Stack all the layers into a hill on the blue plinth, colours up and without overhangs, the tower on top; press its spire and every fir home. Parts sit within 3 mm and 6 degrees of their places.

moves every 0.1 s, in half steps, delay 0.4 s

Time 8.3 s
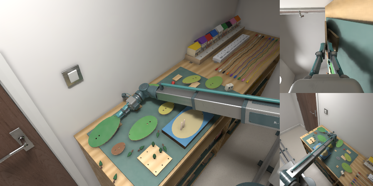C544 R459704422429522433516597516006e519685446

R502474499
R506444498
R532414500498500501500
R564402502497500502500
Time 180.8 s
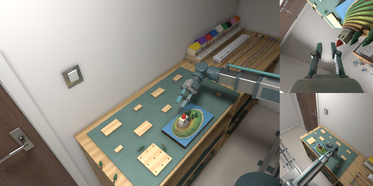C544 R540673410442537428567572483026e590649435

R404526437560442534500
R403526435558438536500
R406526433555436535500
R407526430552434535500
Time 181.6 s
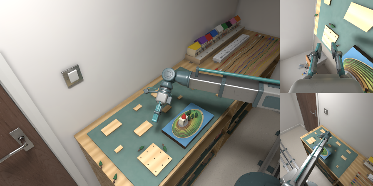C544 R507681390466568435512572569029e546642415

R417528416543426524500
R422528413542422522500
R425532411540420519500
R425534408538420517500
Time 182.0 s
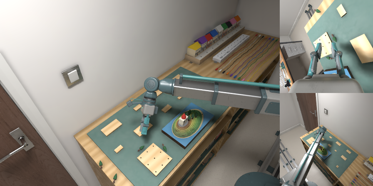C544 R491686377478581445468547582030e525640399

R423536405536420517500
R418544401536420517500
R418552401533424516500
R433560412523442513500
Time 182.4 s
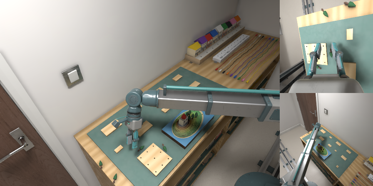C544 R479691364488589457433524570032e510640385

R453560430513466508500
R476544458505486504500
hold
hold
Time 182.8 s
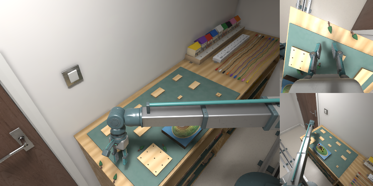C544 R463699346496597475404503529032e489644357

R499500498
hold
hold
hold
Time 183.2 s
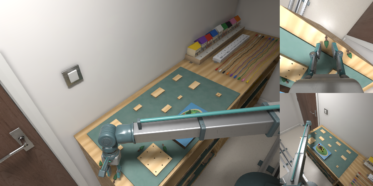C544 R459706339496598478402500520032e486649352

R502518499500500500496
R501534497498500501500
R501542497
R501536497
R499522498
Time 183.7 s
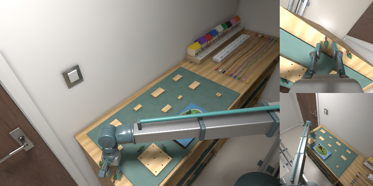C544 R459706339496597478402500520032e486650352

hold
hold
R500500500500498500472
hold
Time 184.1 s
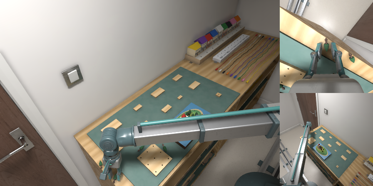C544 R459712338495597477402500520028e486655351

hold
hold
hold
hold
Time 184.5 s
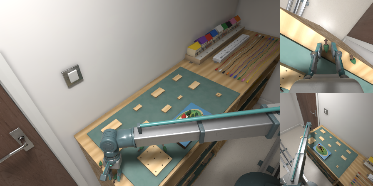C544 R459713338495597477402500519028e486656351

hold
hold
R501472502500502500500
R506446505496508498500
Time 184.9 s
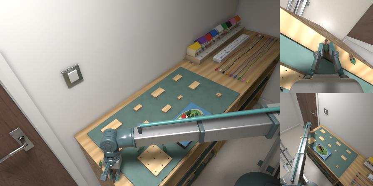C544 R459713338495597477402500519015e486656351

R517426518487530495500
R529426531476552490500
R540438548467572486500
R545446559461578485500
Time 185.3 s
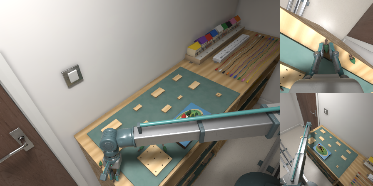C544 R459711338495597477402500519015e486655351

R548454567459582482500
R547460570458580480500
R549462573457580479500
R553464575457578479500
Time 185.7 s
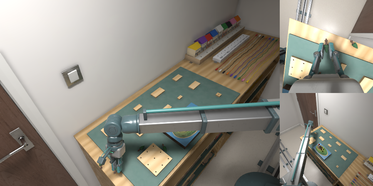C544 R465698345491593464416512553015e495644365

R559464576454576475500
R564466577452574472500
R568466575451572470500
R570468575448570470500
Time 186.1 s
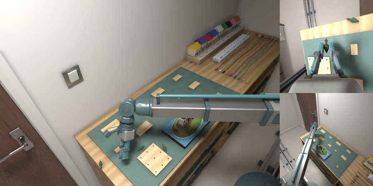C544 R472692356481584450446534577015e505643379

R574468573447568468500
R575468575443566466500
R578468575442564464500
R580468576440564466500
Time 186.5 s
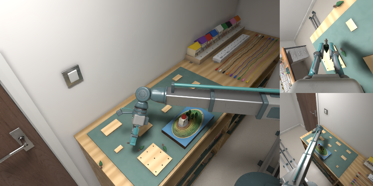C544 R485685370467571437494565576015e527644399

R584470574440562466500
R587472571438558465500
R589474570435556464500
R589478570435554464500
